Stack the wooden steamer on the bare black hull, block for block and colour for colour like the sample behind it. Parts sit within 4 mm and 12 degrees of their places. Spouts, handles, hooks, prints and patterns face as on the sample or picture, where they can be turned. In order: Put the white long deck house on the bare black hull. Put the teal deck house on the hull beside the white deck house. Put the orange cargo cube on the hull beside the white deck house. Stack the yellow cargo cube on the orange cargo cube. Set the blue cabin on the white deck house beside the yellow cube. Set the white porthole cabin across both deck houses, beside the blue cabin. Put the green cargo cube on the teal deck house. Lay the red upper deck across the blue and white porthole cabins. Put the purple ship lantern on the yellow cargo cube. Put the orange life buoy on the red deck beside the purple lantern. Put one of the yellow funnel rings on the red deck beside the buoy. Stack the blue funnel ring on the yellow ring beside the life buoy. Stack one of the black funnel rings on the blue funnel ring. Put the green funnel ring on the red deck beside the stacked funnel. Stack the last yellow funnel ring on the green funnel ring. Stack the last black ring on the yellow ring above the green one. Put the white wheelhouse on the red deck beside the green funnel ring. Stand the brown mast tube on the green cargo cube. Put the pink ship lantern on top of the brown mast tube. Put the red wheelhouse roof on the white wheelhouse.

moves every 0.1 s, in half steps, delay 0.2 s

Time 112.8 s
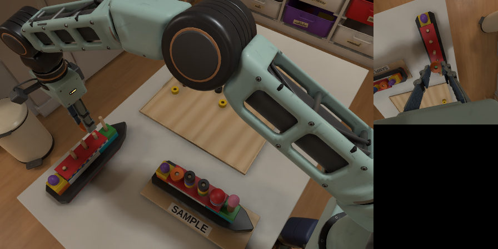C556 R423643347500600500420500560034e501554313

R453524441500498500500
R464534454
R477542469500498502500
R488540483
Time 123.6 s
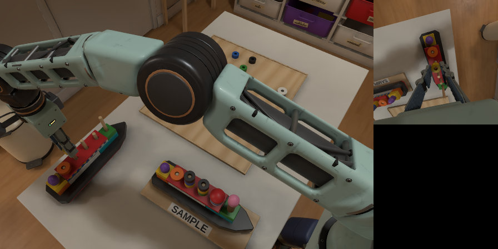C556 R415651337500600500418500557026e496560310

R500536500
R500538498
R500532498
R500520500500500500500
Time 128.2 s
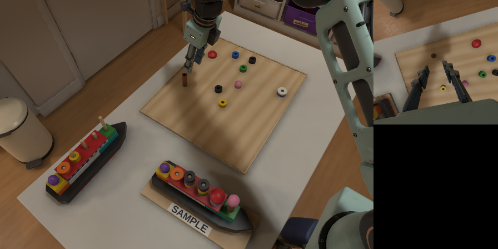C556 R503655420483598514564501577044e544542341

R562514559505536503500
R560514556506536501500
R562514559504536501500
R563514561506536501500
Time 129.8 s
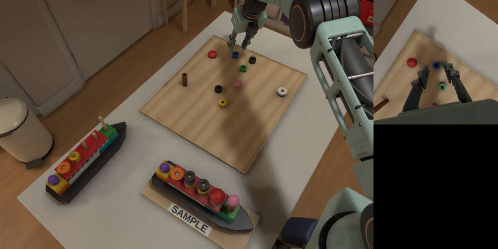C556 R542671457492596528596500527044e556572356

R500522502
R500532502
R500534502
R500530502
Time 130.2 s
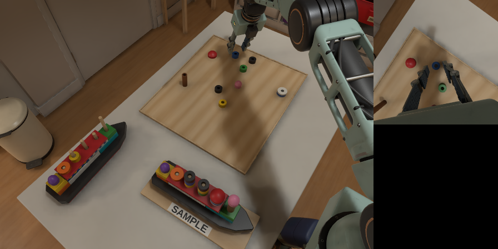C556 R542675457492596528596500527044e556576356

R500522500
hold
R500504500
hold
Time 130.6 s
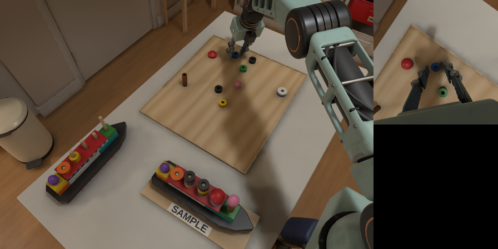C556 R542680457492596528596500527044e556579357

hold
R500498500500500500470
hold
R500500500
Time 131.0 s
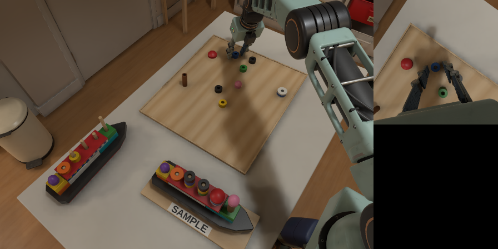C556 R542680457492596528596500527044e556580357

hold
hold
hold
R500498500
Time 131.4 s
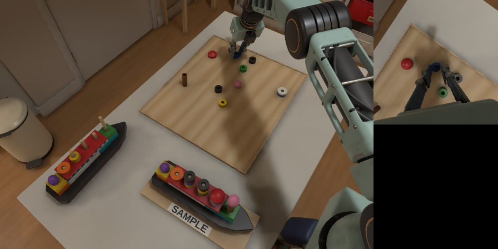C556 R542680457492596528596500527027e556580357

R500488500
R499472498
R485458486500498500500
R470450472500494500500
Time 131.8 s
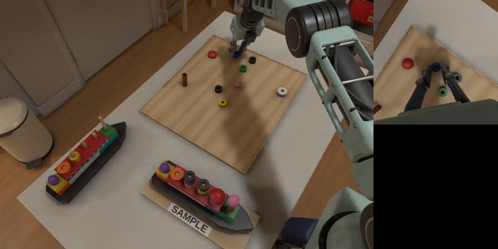C556 R542677457492596528596500527026e556577356

R448456452500486500500
R431466438500478500500
R428474433498470500500
R430478435498464500500
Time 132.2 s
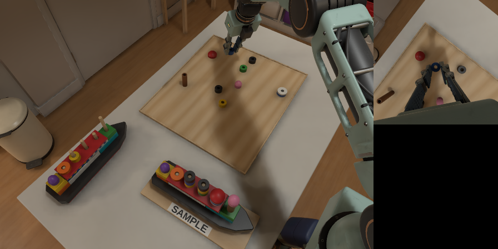C556 R532668448489595528593500536026e552560351

R434480441498462500500
R436482441498462500500
R438482441498464501500
R436482441498462501500
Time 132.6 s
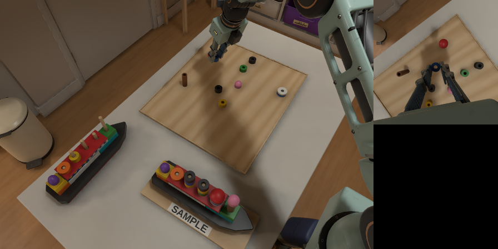C556 R517663434483596524580499561026e550549346

R438480443500462500500
R436480441500464500500
R436482441498464500500
R436482441498462501500
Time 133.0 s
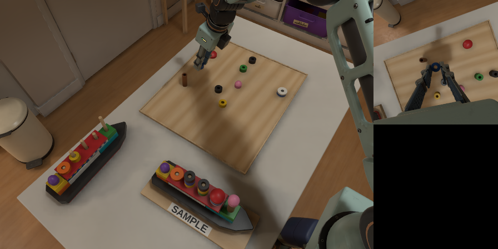C556 R503659421477595518560499580026e549542342

R438482443498462501500
R436480441500462500500
R436480441500462500500
R438482441500464500500
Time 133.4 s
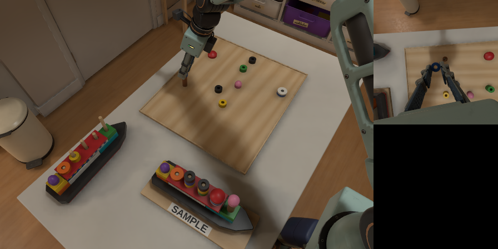C556 R489655408472596510534499594026e547538339

R438482441498464501500
R436482441498462501500
R438482441500462500500
R438482441500462500500
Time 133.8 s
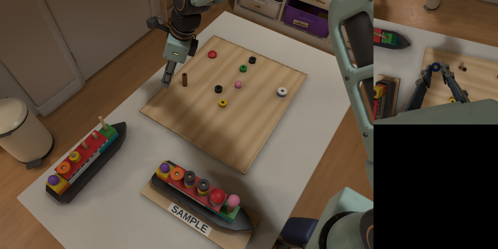C556 R475650394470596502506500600026e544537337

R438482443498464500500
R438482443498464500500
R436480441500462502500
R438480441500462502500
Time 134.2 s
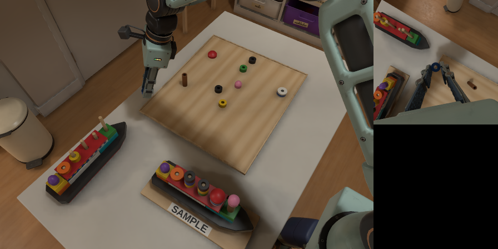C556 R462646381472596493477500597026e539537335

R438482441500464500500
R438484441500464500500
R436488441500462500500
R436490441500462502500
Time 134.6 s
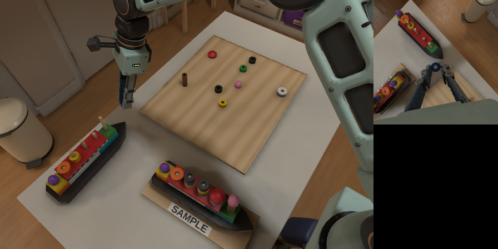C556 R446642366475596485447500585026e532540333

R436496441500464502500
R433498438500464500500
R428504433500468500500
R427510430500472502500
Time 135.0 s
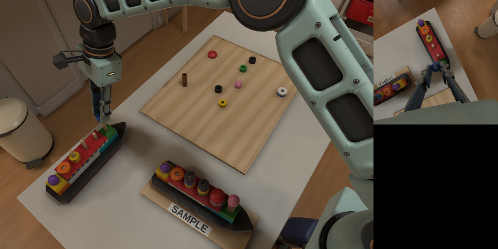C556 R433641355480596479428500569026e521546330

R431514436500480502500
R440518444500490500500
R460522463500496500500
R482524483
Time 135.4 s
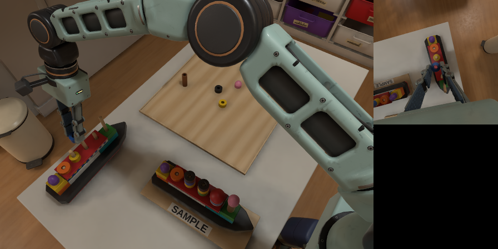C556 R419644341483596476418500557026e509555325

R495516497
hold
hold
R500506500502500500500
